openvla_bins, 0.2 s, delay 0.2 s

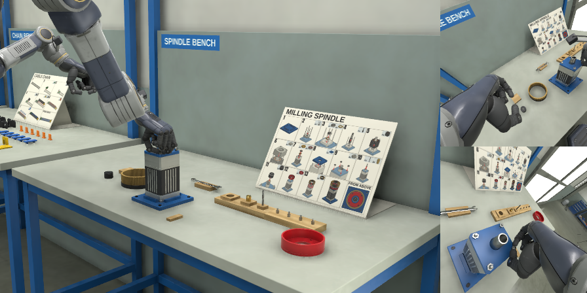R -179 27 1561, -1 97 23, 98 6 -22, 0, tips 17 35 106, 18 57 108, 7 44 66, -10 40 58, -21 40 53. L -462 -174 1781, 17 98 -7, -86 11 -50, 8, tips 18 -30 106, 18 -64 108, 6 -43 74, -10 -40 66, -21 -39 59. Base. Camera 1382, 1 -98 -22

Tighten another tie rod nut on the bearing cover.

127 128 128 128 141 130 1 127 122 130 126 135 131 128 128 129 129 127 129 128 128 129 128 128 128 128 128 128 23 128 128 128 128 128 128 128 128 128 128 128 128 128 128 128 128 128 128
